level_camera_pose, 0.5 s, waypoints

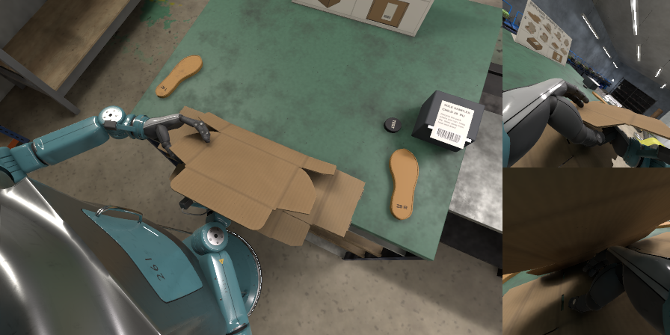R -128 687 255, -35 50 79, 88 -12 46, 60, tips 15 9 125, 21 84 125, 4 84 126. L -200 606 269, 66 15 -73, -74 4 -67, 66, tips 15 -6 124, 21 -87 125, 4 -88 125. Base. Camera 707, -8 94 33, 100 8 0
R468672314465550579588488546060t500500500i500500500m500500500 L450651317566515427426504433066t500500500i500500500m500500500 B500500500

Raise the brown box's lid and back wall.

R468674314465552578588490546064t498498499i500501500m497504501 L453644324565512425426492434065i500501501m500503500
